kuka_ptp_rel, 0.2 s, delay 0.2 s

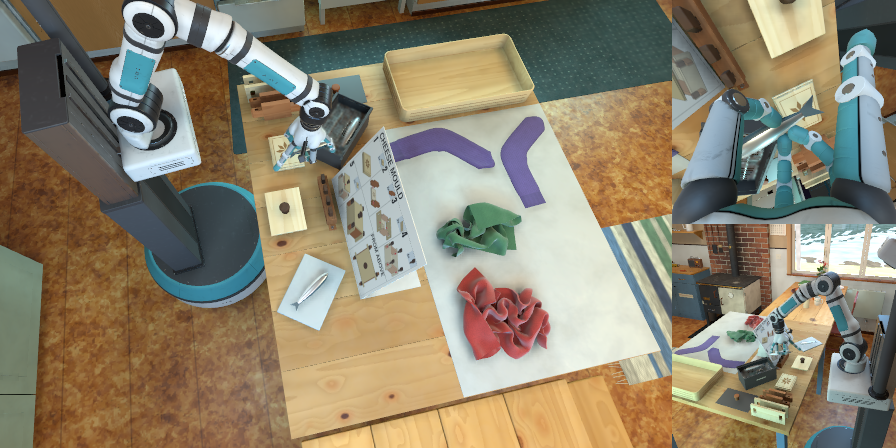R joints 21 22 112 2 59 -120, 464 -148 157, -20 10 -97, -13 98 13, 15, tips 0 -18 132, 99 -32 141, 7 10 132, -9 14 132, -93 -30 143. Torso joints 678. Base. Camera 326 -839 1252, 14 36 -92, 95 -32 2

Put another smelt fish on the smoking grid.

PTP_REL {A1 -3.17, A2 2.73, A3 -3.99, A4 0.88, A5 2.08, A6 -5.32}
GRIP(11.2)
